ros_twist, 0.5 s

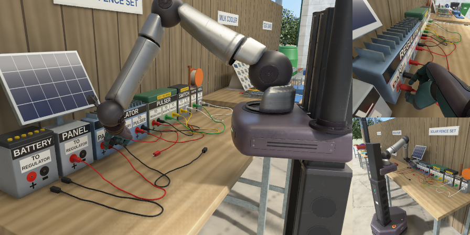R 587 -69 58, 53 -19 -83, -34 -94 0, 9, tips 13 31 123, 15 65 125, 7 45 63, -10 42 57, -22 41 51. Base. Camera 174 799 425, 18 -94 -27, -98 -19 0

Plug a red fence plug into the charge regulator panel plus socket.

twist: {linear: {x: -0.020, y: 0.007, z: -0.001}, angular: {x: 0.01, y: -0.02, z: 0.02}}
gripper: {position: 0.010}
thumb: {thumb_x: 0.004, thumb_y: -0.005, thumb_z: 0.002}
index: {index_x: 0.000, index_y: 0.000, index_z: 0.000}
middle: {middle_x: 0.000, middle_y: -0.006, middle_z: 0.017}
ring: {ring_x: 0.000, ring_y: -0.002, ring_z: 0.010}
little: {little_x: 0.001, little_y: -0.002, little_z: 0.010}
cmd_vel: {linear: {x: 0.000, y: 0.000}, angular: {z: 0.000}}
